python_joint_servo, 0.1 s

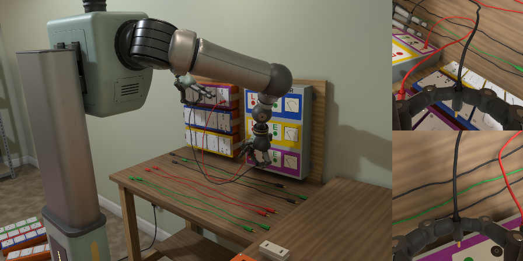R joints 67 34 -89 75 -63 -12 52, 594 -181 97, 10 15 -98, 26 95 17, 5, tips 0 -13 129, 23 94 136, 0 10 131, -23 90 139. L joints 97 48 -102 99 -58 11 73, 590 157 318, 15 -40 -90, -27 86 -43, 5, tips 0 13 129, 23 -93 138, 0 -10 131, -23 -90 139. Torso joints 893. Base. Camera -456 -908 626, 67 69 -28, 70 -71 -6
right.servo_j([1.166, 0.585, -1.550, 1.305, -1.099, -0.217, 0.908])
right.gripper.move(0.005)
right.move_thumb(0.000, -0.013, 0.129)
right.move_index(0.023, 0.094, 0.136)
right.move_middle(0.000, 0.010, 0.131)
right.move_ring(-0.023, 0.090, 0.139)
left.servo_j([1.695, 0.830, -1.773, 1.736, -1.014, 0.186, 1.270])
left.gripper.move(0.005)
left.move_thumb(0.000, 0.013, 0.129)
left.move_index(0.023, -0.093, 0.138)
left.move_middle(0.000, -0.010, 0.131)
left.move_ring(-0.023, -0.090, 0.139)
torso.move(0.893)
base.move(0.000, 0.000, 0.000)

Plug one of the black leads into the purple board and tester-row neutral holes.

right.servo_j([1.188, 0.523, -1.579, 1.208, -1.076, -0.160, 0.738])
right.gripper.move(0.000)
right.move_thumb(0.000, 0.001, 0.120)
right.move_index(0.023, 0.090, 0.139)
right.move_middle(0.000, -0.013, 0.114)
right.move_ring(-0.023, 0.087, 0.140)
left.servo_j([1.685, 0.754, -1.770, 1.639, -0.984, 0.258, 1.118])
left.gripper.move(0.000)
left.move_thumb(0.000, -0.001, 0.119)
left.move_index(0.023, -0.093, 0.136)
left.move_middle(0.000, 0.013, 0.114)
left.move_ring(-0.023, -0.089, 0.140)
